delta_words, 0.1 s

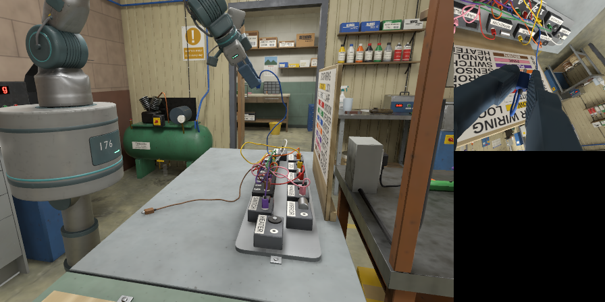R 83 3 853, 52 73 45, -7 -49 87, 15. Base. Camera 1237, 0 25 97, 100 2 0

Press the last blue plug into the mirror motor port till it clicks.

R right 3 up 4 near 13 tipnear 2 tipright 2 close 15 B500500500
